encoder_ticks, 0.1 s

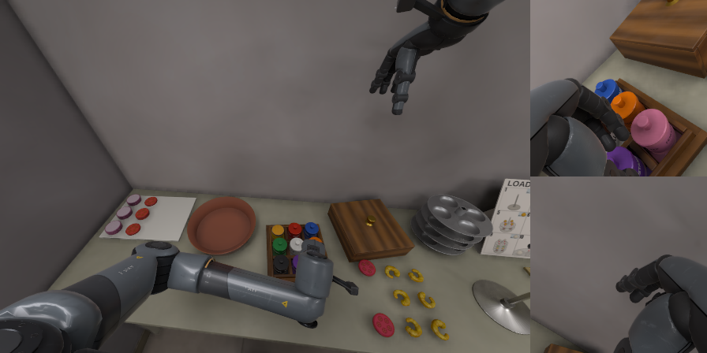R joints 85 70 -40 89 -103 96 -145, 578 -188 578, 0 0 -100, 100 0 0, 96, tips 17 -13 122, 29 106 123, 6 107 125, -18 107 121. L joints 40 21 -84 109 3 -87 90, 412 -101 110, 1 -1 -100, -99 13 -1, 28, tips 16 -24 123, 26 -70 124, 6 -69 124, -13 -40 67. Torso joints 813. Base. Camera 133 11 724, 73 10 -67, 14 -99 0
3012,2844,1594,3060,880,3139,397,96,17,-13,122,29,106,123,6,107,125,-18,107,121,2509,2290,1093,3294,2087,1058,3069,28,16,-24,123,26,-70,124,6,-69,124,-13,-40,67,813,0,0,2048

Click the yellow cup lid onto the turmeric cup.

3011,2845,1594,3061,879,3138,397,96,17,-13,122,29,106,124,6,107,125,-18,107,121,2453,2338,1061,3371,2027,997,3122,28,16,-24,123,26,-70,124,6,-69,124,-13,-40,67,813,0,0,2048
